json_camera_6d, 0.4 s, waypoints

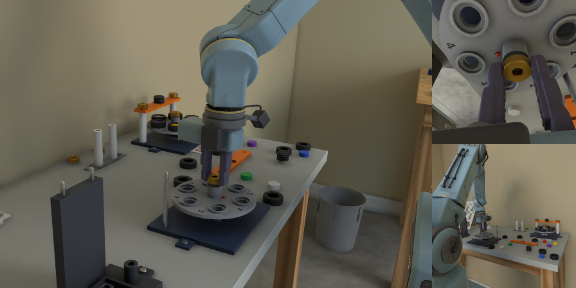R 8 54 732, -5 94 33, -85 -22 49, 23. Base. Camera 367, 5 -95 -32
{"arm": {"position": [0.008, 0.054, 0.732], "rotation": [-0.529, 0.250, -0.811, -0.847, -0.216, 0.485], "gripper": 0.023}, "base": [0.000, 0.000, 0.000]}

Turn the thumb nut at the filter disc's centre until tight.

{"arm": {"position": [-0.002, 0.055, 0.726], "rotation": [-0.996, -0.033, -0.087, -0.072, -0.331, 0.941], "gripper": 0.015}, "base": [0.000, 0.000, 0.000]}
